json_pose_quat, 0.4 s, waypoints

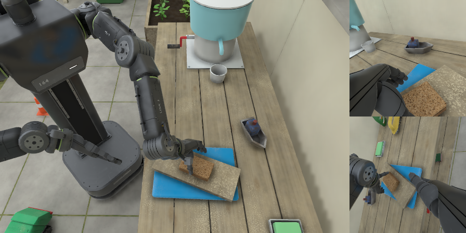R 474 -18 221, 8 99 -12, 63 -14 -76, 24, tips 47 87 63, 22 121 81, 4 126 90, -15 122 82, -34 105 70. L 680 154 103, 41 6 -91, 26 -96 6, 81, tips 13 8 104, 18 -87 105, 3 -87 105, -11 -88 102, -23 -84 88. Camera 869 -124 805, -43 41 -80, 70 71 -2
{"right": {"position": [0.474, -0.018, 0.221], "rotation": [0.613, -0.713, -0.230, -0.250], "gripper": 0.024, "thumb": [0.047, 0.087, 0.063], "index": [0.022, 0.121, 0.081], "middle": [0.004, 0.126, 0.090], "ring": [-0.015, 0.122, 0.082], "little": [-0.034, 0.105, 0.070]}, "left": {"position": [0.680, 0.154, 0.103], "rotation": [0.001, 0.968, 0.133, 0.214], "gripper": 0.081, "thumb": [0.013, 0.008, 0.104], "index": [0.018, -0.087, 0.105], "middle": [0.003, -0.087, 0.105], "ring": [-0.011, -0.088, 0.102], "little": [-0.023, -0.084, 0.088]}}

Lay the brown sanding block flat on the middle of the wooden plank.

{"right": {"rotation": [0.613, -0.713, -0.229, -0.251], "thumb": [0.048, 0.087, 0.063], "index": [0.022, 0.121, 0.082], "middle": [0.004, 0.128, 0.086], "ring": [-0.015, 0.121, 0.082], "little": [-0.034, 0.104, 0.070]}, "left": {"position": [0.643, 0.204, 0.168], "rotation": [0.001, 0.968, 0.134, 0.213], "index": [0.018, -0.088, 0.105], "ring": [-0.011, -0.087, 0.102], "little": [-0.023, -0.087, 0.086]}}
